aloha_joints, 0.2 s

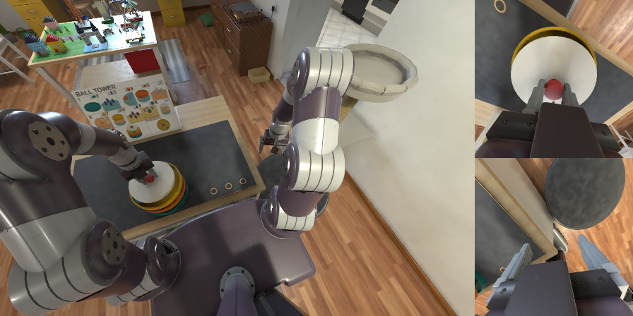R joints 24 14 28 114 0 23 0, 345 -316 921, 0 0 -100, -41 -91 0, 94. L joints 4 6 30 111 0 33 -165, 373 207 967, -1 0 -100, -32 95 0, 36. Torso joints 711. Base. Camera 5 -24 1570, 48 -17 -86, -34 -94 0
[0.062, 0.102, 0.528, 1.939, 0.004, 0.577, -2.886, 0.38, 0.421, 0.252, 0.494, 1.991, -0.001, 0.404, -0.001, 1.00, 0.711, 0.000, 0.000, 0.000]

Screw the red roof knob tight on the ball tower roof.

[0.062, 0.102, 0.528, 1.938, 0.006, 0.578, -2.887, 0.28, 0.421, 0.252, 0.494, 1.991, -0.001, 0.404, -0.001, 1.00, 0.711, 0.000, 0.000, 0.000]
